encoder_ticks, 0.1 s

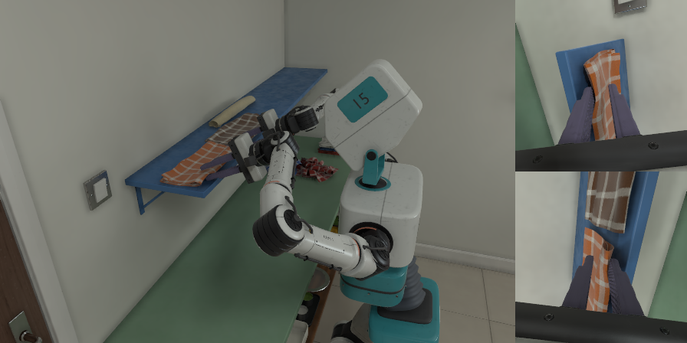R joints 135 26 -90 110 71 -89 -5, 519 -61 470, 90 0 -43, -43 1 -90, 24. L joints 138 43 -93 118 72 -83 -14, 521 151 470, 91 -1 -42, 42 0 91, 24. Torso joints 294. Base. Camera -14 1103 999, 33 -83 -44, -93 -35 -4
3589,2339,1029,3300,2853,1039,1993,24,3617,2536,992,3390,2868,1106,1891,24,294,0,0,2048

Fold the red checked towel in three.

3604,2351,1048,3339,2876,1012,2013,24,3635,2544,1011,3426,2893,1078,1910,24,294,0,0,2048
